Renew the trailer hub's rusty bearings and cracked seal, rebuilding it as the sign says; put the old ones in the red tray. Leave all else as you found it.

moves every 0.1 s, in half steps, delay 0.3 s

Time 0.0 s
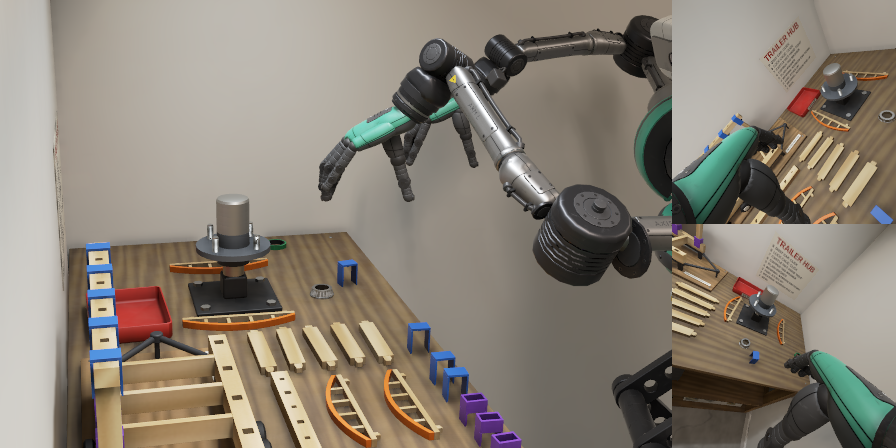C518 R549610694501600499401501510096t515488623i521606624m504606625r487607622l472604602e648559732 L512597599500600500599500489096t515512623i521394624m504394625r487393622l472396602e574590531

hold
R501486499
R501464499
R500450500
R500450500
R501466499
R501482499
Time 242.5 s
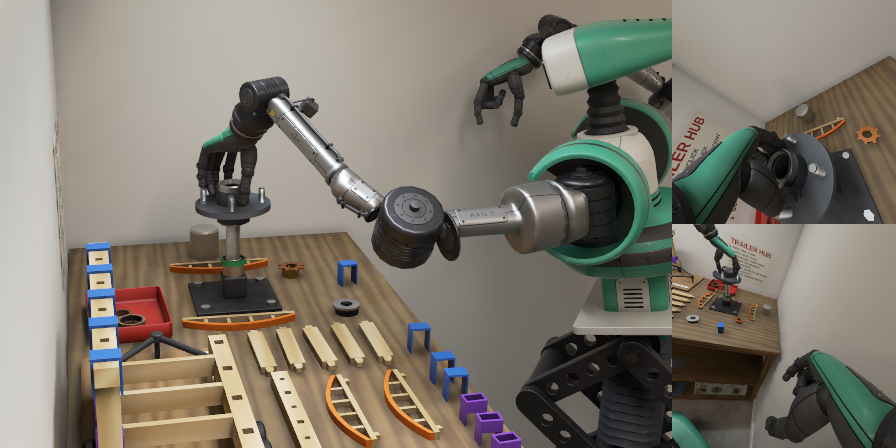C518 R583602755496597475401500514036t515511625i515582626m507544574r490540566l478539559e684594777 L455618663491600497556503417046t517481624i524420626m503421625r487428622l473417610e527610595

Ll501501500
hold
hold
L506508500
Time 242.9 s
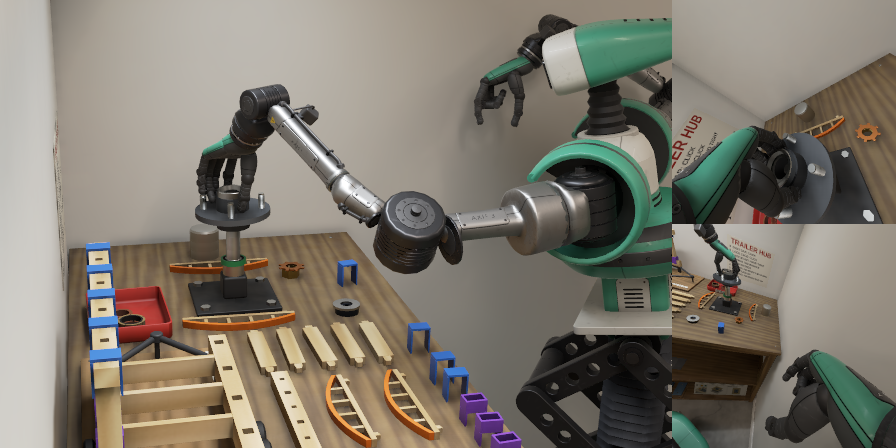C518 R583602755496597475401500514036t515511625i515582626m507544574r490540566l478539559e684594777 L455620663491600498556503417046t517481624i524420626m503421625r487428622l473417610e527611594

L506522500
L506534500
L503538500
L503538500
L504536498
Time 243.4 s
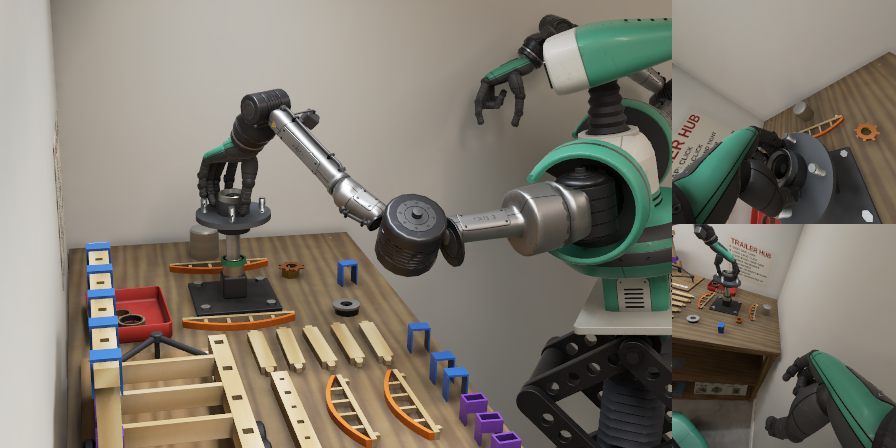C518 R583602755496597475401500514036t515511625i515582626m507544574r490540566l478539559e684594777 L455623663490600498556504417045t517481624i524420626m503421625r487428622l473417609e528612593

L504534498
L504532498
L503534500
L503534500
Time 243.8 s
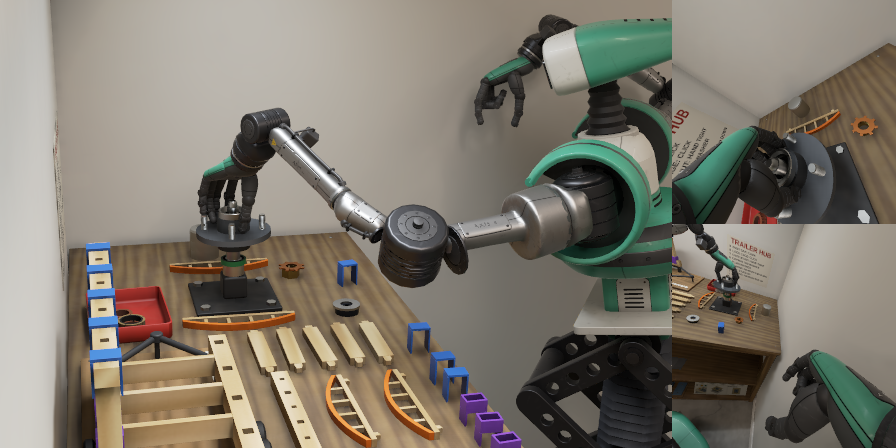C518 R583602755496597475401500514036t515511625i515582626m507544574r490540566l478539559e684594777 L455630663491600498556503417045t517481624i524420626m503421625r487428622l473417609e529615592

L504532498
L504532498
L503534497
L501534499
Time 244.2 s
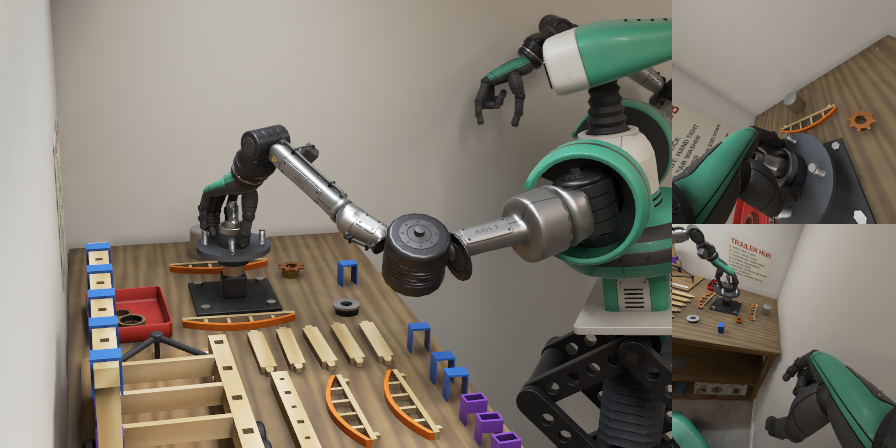C518 R583602755496597475401500514036t515511625i515582626m507544574r490540566l478539559e684594777 L455637663490599498556504417045t517481624i524420626m503421625r487428622l473416609e530618590

hold
hold
hold
L501538499t502472492i498519497m501510498l500502500
L500532497t501500500i500501500m500501500l500501500
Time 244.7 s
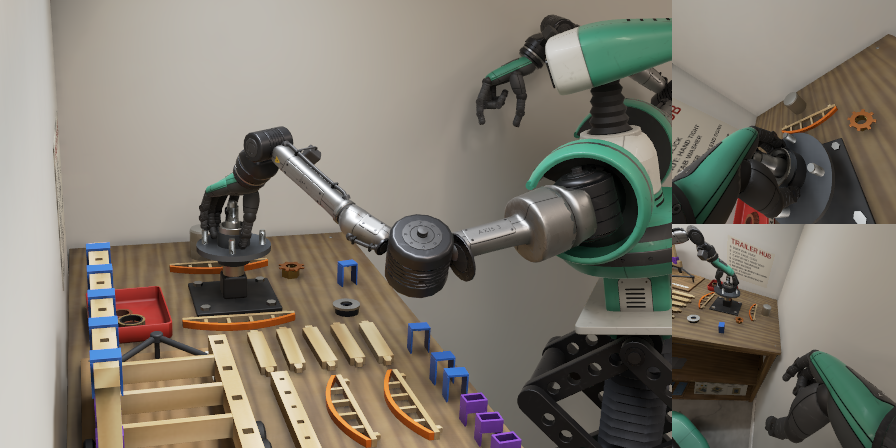C518 R584602755496597475401500514036t515511625i515582626m507544574r490540566l478539559e684594777 L456637663489599498556505417045t516480624i524419626m503420625r487428622l473415609e530619590

L500526497t500501500i500499500m500499500r500499500l500499500
L499520499t500502500i500499500m500499500r500498500l500498500
L499514499498500496500t500502500i500499500m500499500r500497500l500498500
L500508497t501502500i500498500m500498500r500497500l500496500e500494497
L500502497t501511501i499492500m501492500r500489500l500494499
L500492497t501519500i498485499m502485499r500485500l500492497
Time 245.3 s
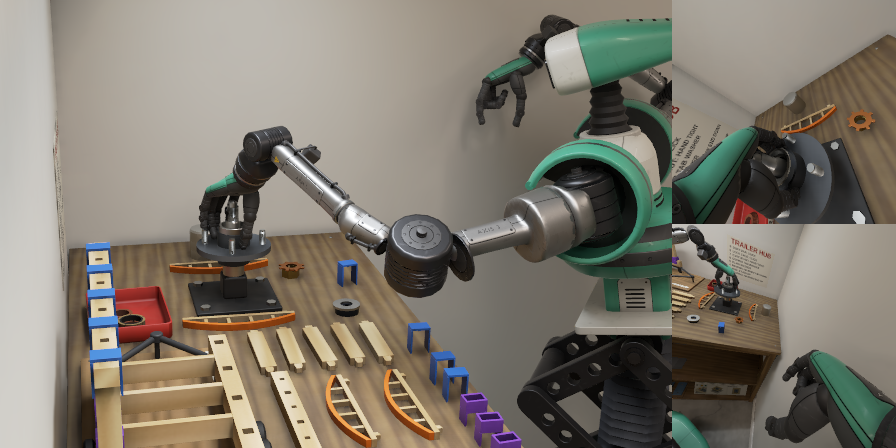C518 R584602755496597475401500514036t515511625i515582626m507544574r490540566l478539559e684594777 L456637663490599498556504417050t515482623i524417626m502418625r487427622l473413609e530619590

L500468500t500519500i498488499m502490500
L500442500t499509500i499497500m501498500l500498499
L500422500t499499500i499504500m500504500l499499500
L500414500t499495500i499506500m500505500l499500500
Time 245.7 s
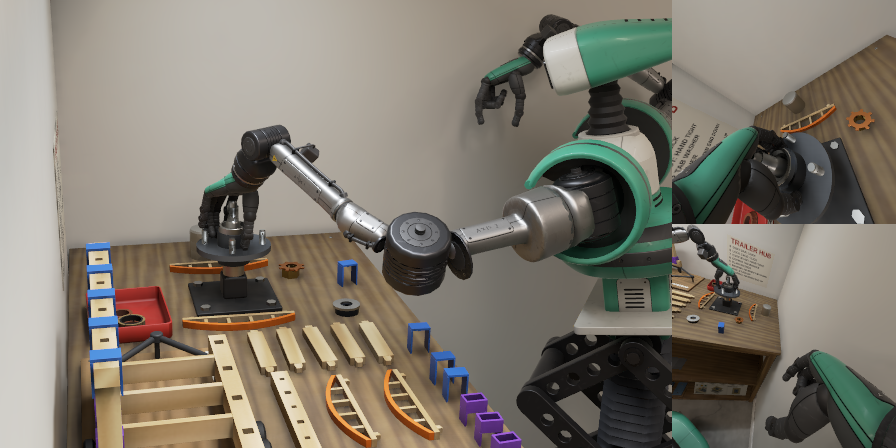C518 R583602755496597475401500514036t515511625i515582626m507544574r490540566l478539559e684594777 L456637663491600497556503417067t516491624i523408626m503410625r487416622l473406607e530618590

L501408501i500505500m500504500l499501501
L500406500i500503500m500502500l500503501
L500406500
L500408500
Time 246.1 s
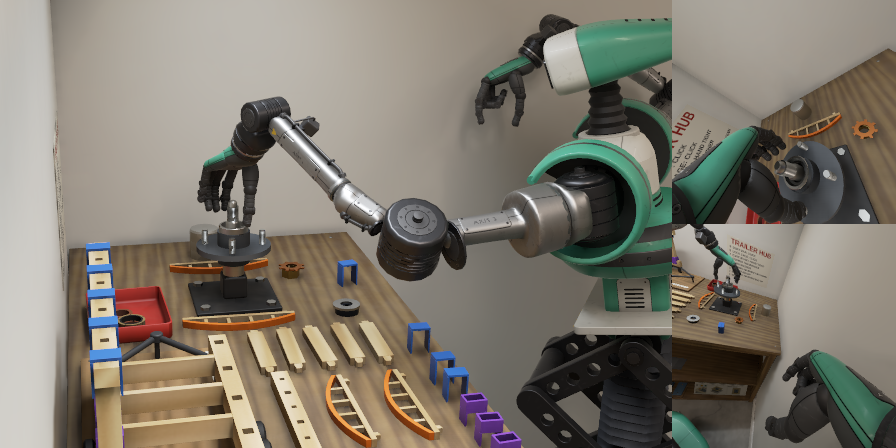C518 R583602755496597475401500514036t515511625i515582626m507544574r490540566l478539559e684594777 L456623663491600498556503417075t515498624i521407625m504408625r487410622l472406607e528612593

L501422501
L500440500e498460523
L500466500e502474510
hold
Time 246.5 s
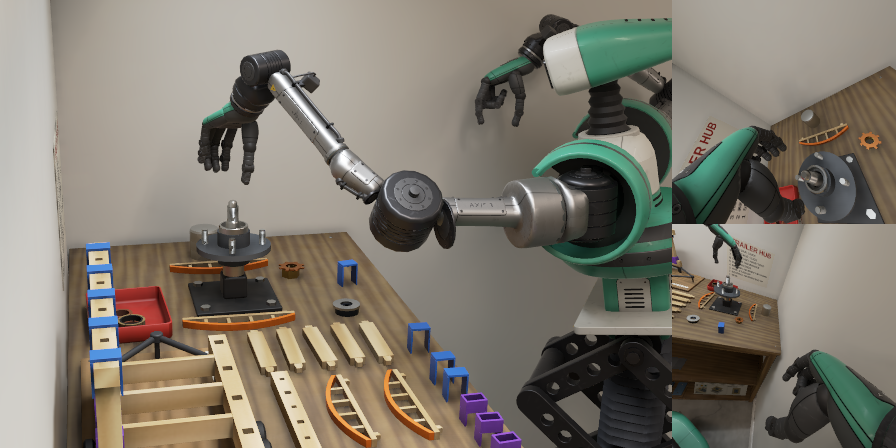C518 R583602755496597475401500514036t515511625i515582626m507544574r490540566l478539559e684594777 L456604663491600498556503417071t515496624i521410625m504410625r487410622l473411609e526603600

hold
hold
hold
hold
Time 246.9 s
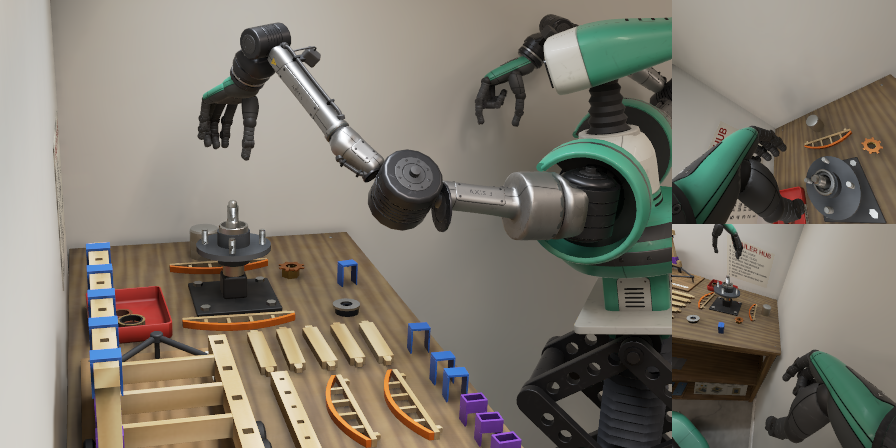C518 R583602755496597475401500514036t515511625i515582626m507544574r490540566l478539559e685593777 L456596663491600497556503417071t515496624i521410625m504410625r487410622l473411609e526597603

hold
L497502500
L496504499
L496502499
hold
L500498500
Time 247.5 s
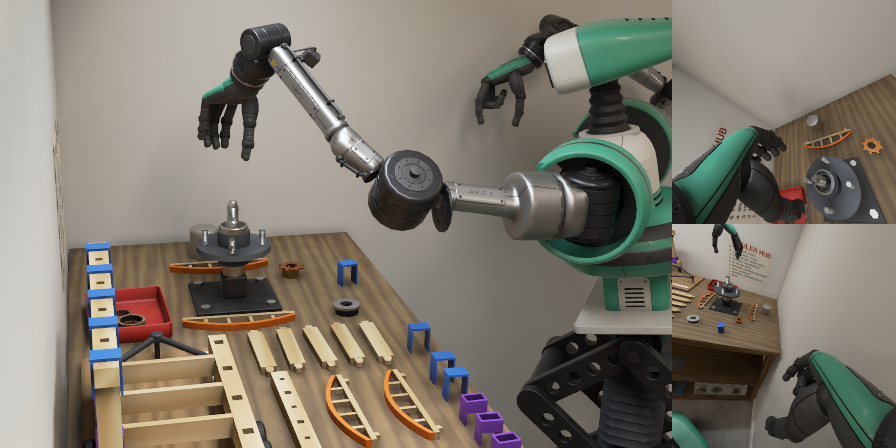C518 R583602755496597475401500514036t515511625i515582626m507544574r490540566l478539559e685593777 L456596663491600497556503417071t515496624i521410625m504410625r487410622l473411609e526598603

hold
hold
B500504508
B500511525
B500520544
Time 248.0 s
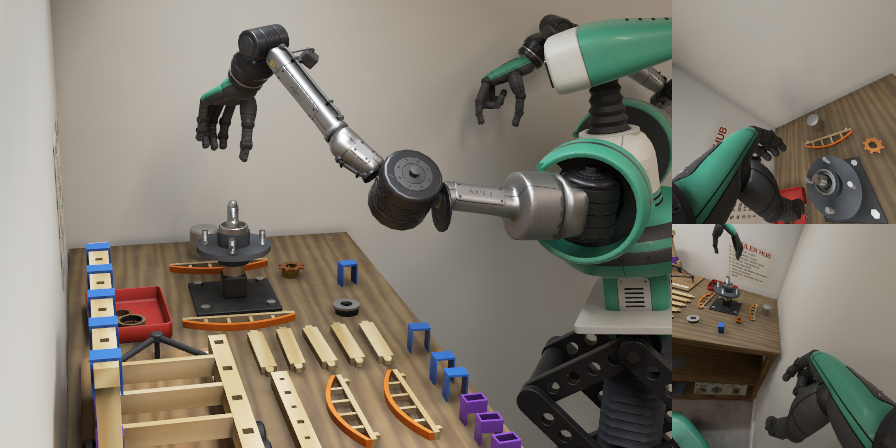C518 R583602755496597475401500514036t515511625i515582626m507544574r490540566l478539559e685593777 L455596663491600497556503417071t515496624i521410625m504410625r487410622l473411609e526598603

B500526556
B500528558
B500524551
B500515534
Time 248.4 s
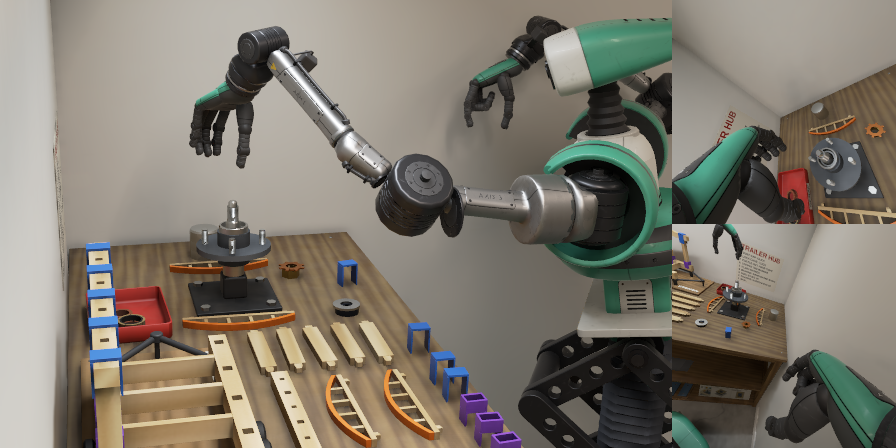C518 R574602747498597474400500506036t515511625i515582626m507544574r490540566l478539559e676593776 L454596645491600496562502422071t515496624i521410625m504410625r487410622l473411609e528597593

B501507517
B503507517
B506514533
B509523551
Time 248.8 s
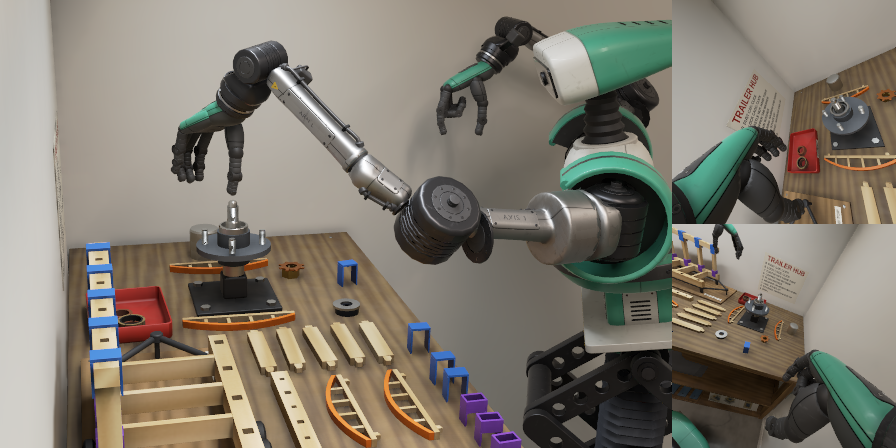C518 R560602728502597475400500494036t515511625i515582626m507544574r490540566l478539559e656593772 L454597612492600496572503430071t515496624i521410625m504410625r487410622l473411609e535598570

B510528559
B510527557
B508521545
B504511525
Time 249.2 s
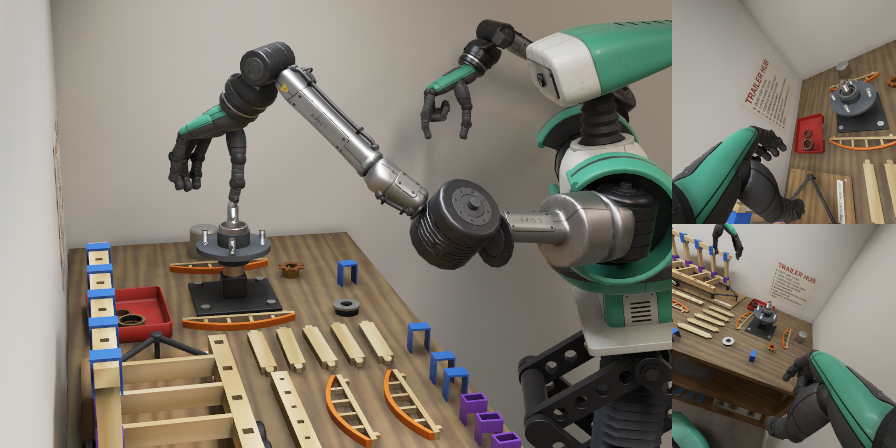C518 R550602718504597474401500484036t515511625i515582626m507544574r490540566l478539559e643593769 L455596592492600494578502438071t515496624i521410625m504410625r487410622l473411609e539597559

hold
hold
hold
hold
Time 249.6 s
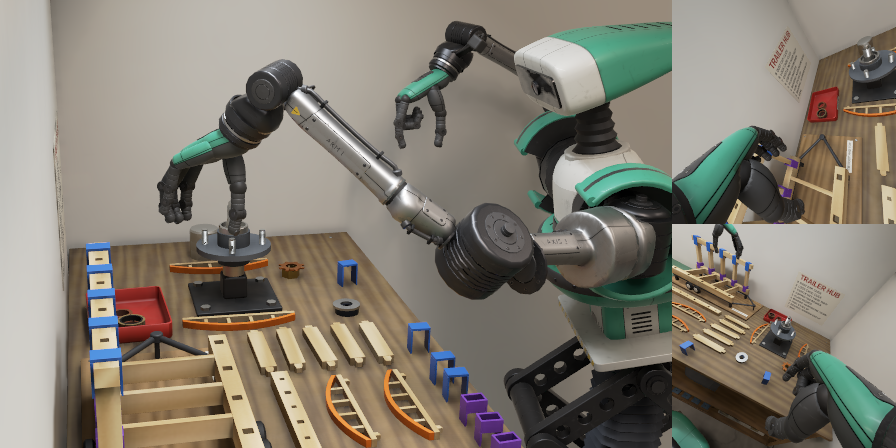C518 R538602700507597476404500474036t515511625i515582626m507544574r490540566l478539559e623593762 L457597565493600495584503447071t515496624i521410625m504410625r487410622l473411609e546598539

hold
hold
hold
hold
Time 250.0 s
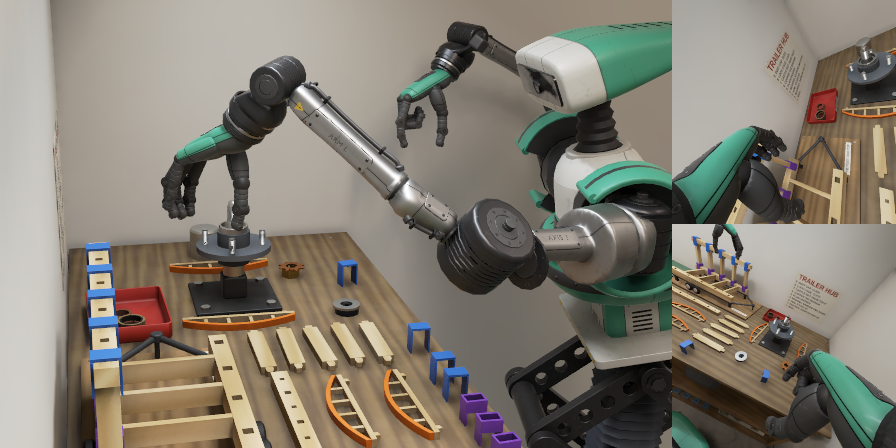C518 R539602702507597475403500474036t515511625i515582626m507544574r490540566l478539559e623593763 L458597567493600494584503446071t515496624i521410625m504410625r487410622l473411609e547598540

hold
hold
L516516480501508499500t500494500i500505500m500504500r500503500l499502500
L534532458501514499500t500493501i500506500m500505500r500504500l499503500
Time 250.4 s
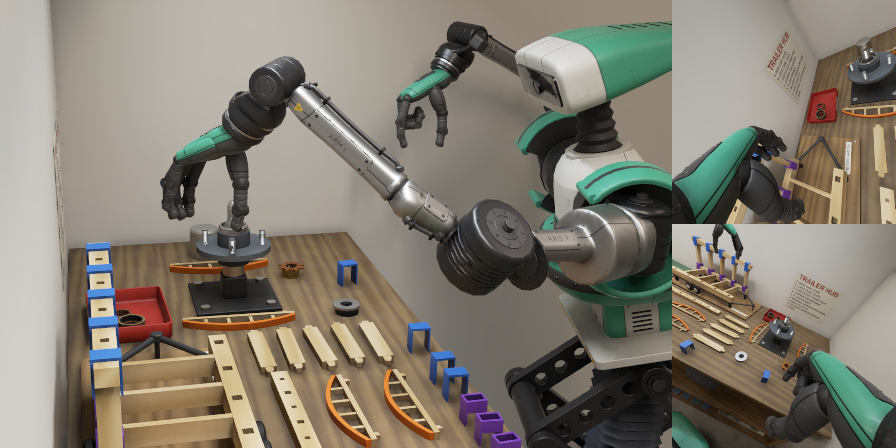C518 R539602702507597475403500474036t515511625i515582626m507544574r490540566l478539559e623593762 L458596567493600494584503446071t515496624i521410625m504410625r487410622l473411609e547598540

L552548436501518499500i500506500m500505500l499502500
L560554428500518497500t500498500i500501500m500501500r500505500l499500499
L565560423501518496500t501487499i500506500m500503500l499498498
L565560423501520496500t500499500i500501500r500501500l499493498
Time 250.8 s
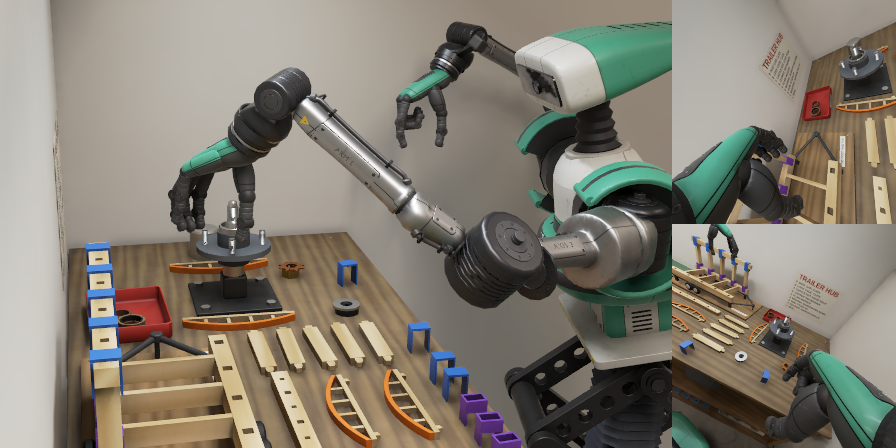C518 R539602702507597475404500474036t515511625i515582626m507544574r490540566l478539559e623593762 L462601562493600495581503441061t515491624i521415625m504414625r487413622l473417611e549600536

L565562423501520496500t501489499i500507500m500505500r500501500l500498498
L565560423501520496500t500505500i500499500m500501500
L565560423503518497500
L565560423503518497500e575504461
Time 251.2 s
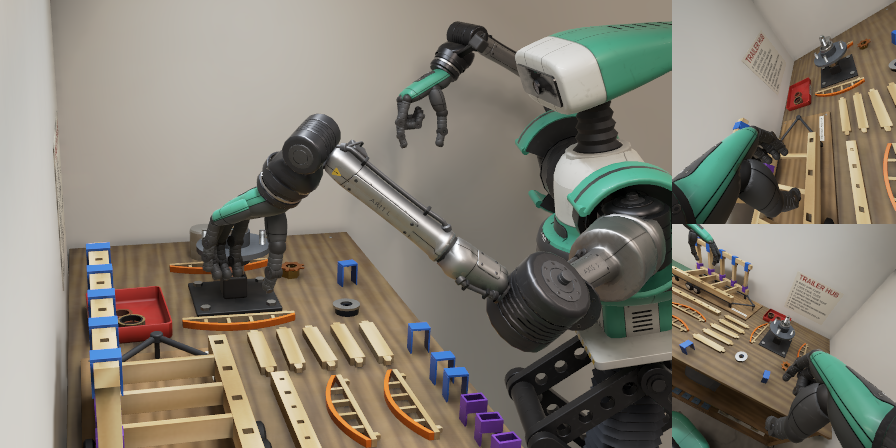C518 R539602702507597475403500474036t515511625i515582626m507544574r490540566l478539559e623593762 L475612547494600496573501431051t515484624i521419625m504417625r487417622l472414610e561609524

L565560423500518497500m500499500
L565560423500518497500i500499500
L565560423501518496500t500501500
L565560423501518496500
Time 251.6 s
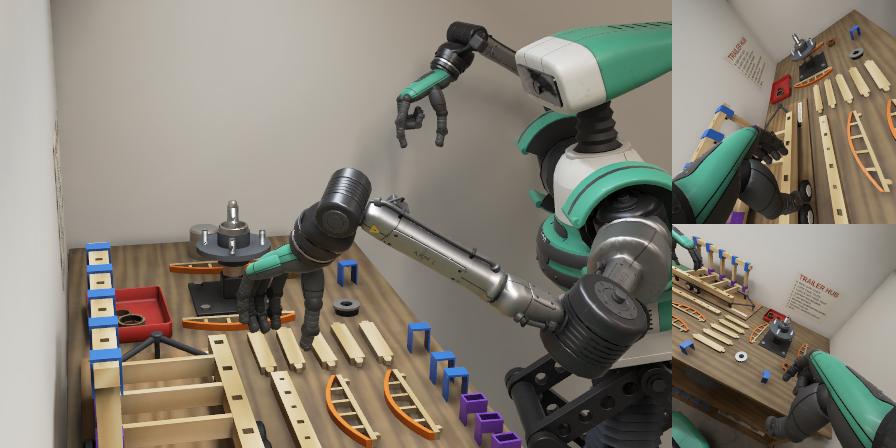C518 R539602702507597475404500474036t515511625i515582626m507544574r490540566l478539559e623593762 L488625531496600498563501422054t515488624i521418625m504418625r487417622l473415609e576612515

L565562423501518496500
L565562423500520497500
L563560425500520497500
L562556429501518496500
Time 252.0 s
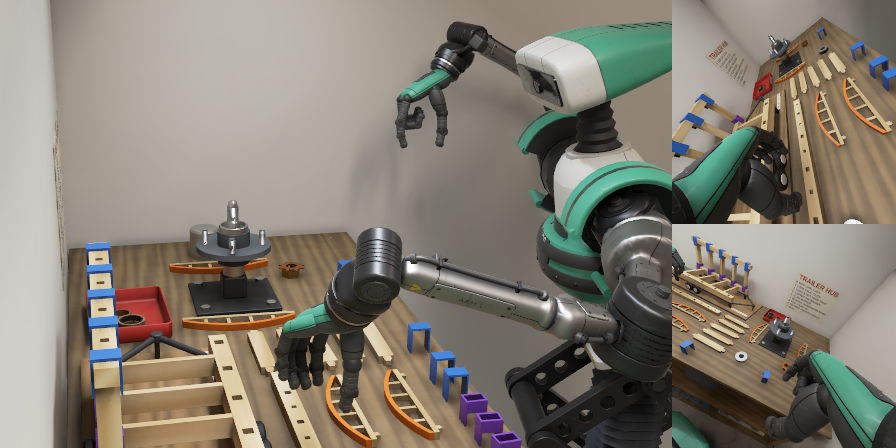C518 R539602702507597475403500474036t515511625i515582626m507544574r490540566l478539559e623593762 L499635518497600499554500416056t515488624i521418625m504418625r487417622l473415609e589611511

L551548441501518496500
L540536455500518497500
L521520478501512499500
L508508491
